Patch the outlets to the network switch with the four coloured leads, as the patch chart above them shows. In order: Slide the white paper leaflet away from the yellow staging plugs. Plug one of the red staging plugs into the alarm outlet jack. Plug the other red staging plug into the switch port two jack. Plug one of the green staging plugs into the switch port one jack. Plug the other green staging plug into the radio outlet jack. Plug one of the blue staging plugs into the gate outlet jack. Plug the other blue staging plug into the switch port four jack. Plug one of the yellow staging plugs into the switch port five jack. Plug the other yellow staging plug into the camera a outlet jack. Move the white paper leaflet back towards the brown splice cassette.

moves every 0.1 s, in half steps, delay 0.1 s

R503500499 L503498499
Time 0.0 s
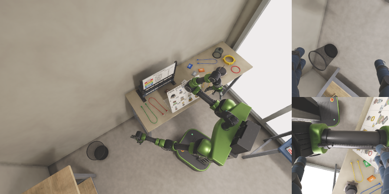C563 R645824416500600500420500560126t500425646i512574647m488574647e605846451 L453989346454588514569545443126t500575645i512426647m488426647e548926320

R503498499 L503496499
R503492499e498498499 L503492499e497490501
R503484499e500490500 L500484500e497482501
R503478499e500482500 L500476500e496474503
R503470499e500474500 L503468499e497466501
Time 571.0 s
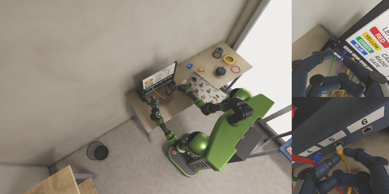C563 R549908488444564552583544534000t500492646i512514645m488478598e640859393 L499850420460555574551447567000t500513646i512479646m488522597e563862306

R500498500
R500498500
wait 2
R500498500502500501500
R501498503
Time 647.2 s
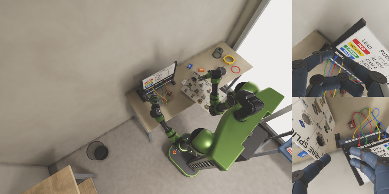C563 R627830463453584526419471448036t500473646i512526646m488526646e652842384 L499830420461555574551447567000t500513646i512479646m488522597e563842306

hold
hold
B499499501
B496494504
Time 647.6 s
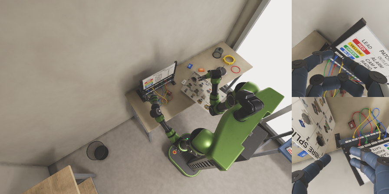C563 R627830464453584526419471448036t500473646i512526646m488526646e652843384 L499830420460555574551447567000t500513646i512479646m488522597e563842306

B489484509
R505498498 B481473515
B474464520
B469457524
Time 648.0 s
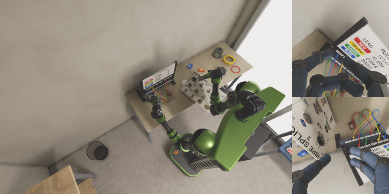C563 R629829464452584525421471446036t500473646i512526646m488526646e658843385 L502830417459555573549446568000t500513646i512479646m488522597e571842305

B466451527
B464448529
B464449529
B466451528
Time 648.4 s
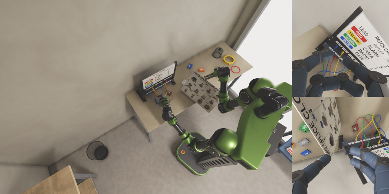C563 R643829467450584522425471441036t500473646i512526646m488526646e677843391 L519829412454554570545447571000t500513646i512479646m488522597e597842304

B469456525
L497500496 B474462521
B479471516
B486480511
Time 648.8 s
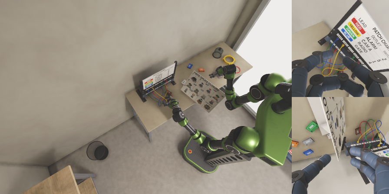C563 R656830473448584517430471435036t500473646i512526646m488526646e694842399 L538829407448555565539447575000t500513646i512479646m488522597e621842306

R494498495 B493491506
hold
hold
hold
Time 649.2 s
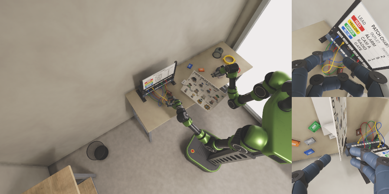C563 R659830474448584516432471433036t500473646i512526646m488526646e699842401 L543829405446555564537447576000t500513646i512479646m488522597e628842306

hold
L511494501502500501500
hold
hold
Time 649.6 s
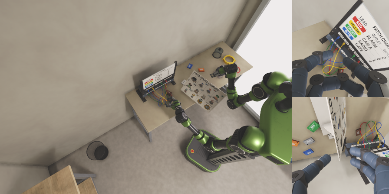C563 R658830473448584516432471433036t500473646i512526646m488526646e699843401 L541830405446555564537446576000t500513646i512479646m488522597e628842306

hold
hold
hold
hold
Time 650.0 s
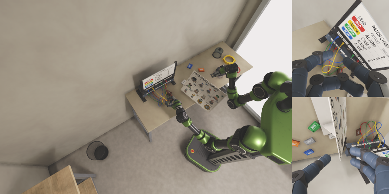C563 R659830474448584516432471433036t500473646i512526646m488526646e699842401 L542829405446554565537446576000t500513646i512479646m488522597e628842306

R502512496
R501528494
R497554492
R493574488
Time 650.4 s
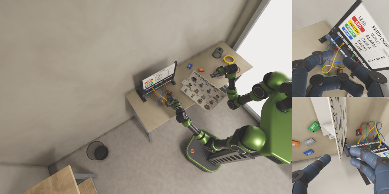C563 R658832474448584516432471433036t500473646i512526646m488526646e700843399 L542829405446554565537446576000t500513646i512479646m488522597e628842306

R490590484
R488592483503498499500
R486586482
R485576480
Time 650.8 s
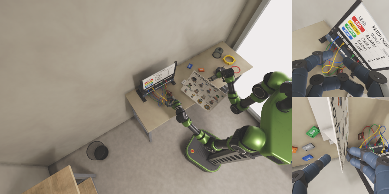C563 R657846472448584516432471433036t500473646i512526646m488526646e705844387 L542829405446554565537446576000t500513646i512479646m488522597e628842306

R484564479
R484554479
R486540482
R489526486
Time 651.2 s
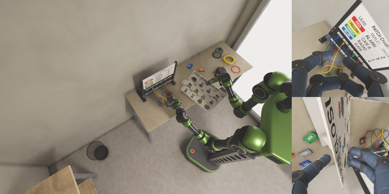C563 R654859468449584517432472432036t500473646i512526646m488526646e709844379 L542829405446554565537446576000t500513646i512479646m488522597e628842306

R495514491
hold
hold
hold
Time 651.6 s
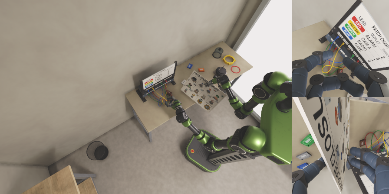C563 R652863467449584517432472432036t500473646i512526646m488526646e711844377 L542829405446554565537446576000t500513646i512479646m488522597e628842306

Rt500505500i500496500m500496500
Rt500506500i500495500
Rm500495500
Rt500506500i500495500m500495500
Rt500506500i500495500m500496500
